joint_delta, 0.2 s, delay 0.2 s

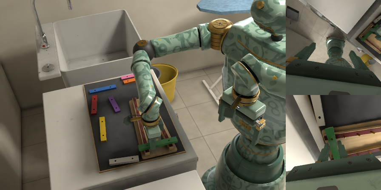R joints 90 37 -90 97 -131 104 52, 505 -167 57, 1 0 -100, -41 -91 0, 28. L joints 138 34 -100 105 163 -116 108, 416 133 328, 0 0 -100, 0 -100 0, 110. Torso joints 300. Base. Camera 996 492 1056, -43 -61 -67, -78 62 -6

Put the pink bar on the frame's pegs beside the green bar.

R521509504513510520494500 B500500500
